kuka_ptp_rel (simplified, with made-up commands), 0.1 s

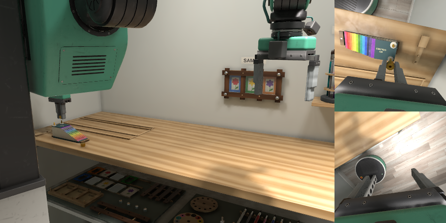R joints 0 125 -20 132 -72 53 -151, 363 -449 321, 0 0 -100, 0 -100 0, 110. L joints 50 106 -97 112 82 -43 26, 255 624 98, 1 0 -100, -30 95 0, 20. Torso joints 820. Base. Camera -257 -757 424, 64 73 -22, 75 -66 -1

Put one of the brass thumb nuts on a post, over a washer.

L: PTP_REL {A1 -0.15, A2 -0.21, A3 -0.23, A4 -0.09, A5 -0.25, A6 0.34, A7 0.24}
L: GRIP(11.6)
